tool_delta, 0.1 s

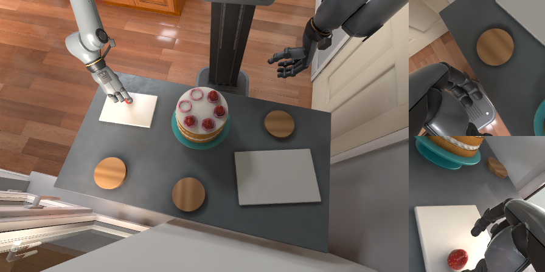R -326 726 424, 1 100 1, 55 0 -83, 33, tips 17 12 123, 27 80 125, 6 44 75, -13 41 67. L 231 547 422, -74 67 7, -67 -74 6, 51, tips 17 -13 123, 27 -80 124, 6 -81 124, -16 -80 121. Base. Camera 1614, 0 95 33, 100 0 0

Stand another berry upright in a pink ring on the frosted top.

R501500500501499500499t500500500i500500500m500500500r500500500 L499500499500500500501t500500500i500499500m500500500r500500500 B500500500
